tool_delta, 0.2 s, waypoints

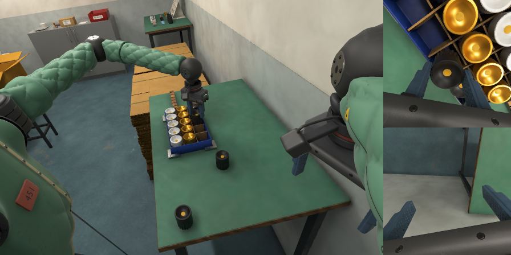R 183 320 214, 0 100 0, -44 0 90, 110. L -42 547 814, 0 100 0, -82 0 57, 49. Base. Camera 638, -7 61 79, 99 12 0

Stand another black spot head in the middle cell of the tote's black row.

R500500500 L501500522500500500490 B500500500
